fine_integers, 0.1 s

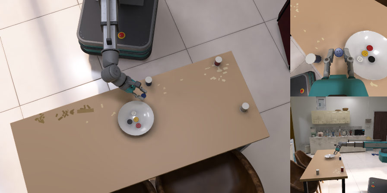R 767 264 836, 20 74 -64, 96 -26 -1, 24. Camera 1360 360 2656, -31 -4 -95, -13 99 -1
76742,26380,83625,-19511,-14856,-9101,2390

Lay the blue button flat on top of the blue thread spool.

73886,26212,83628,-20918,-13469,-9738,1933
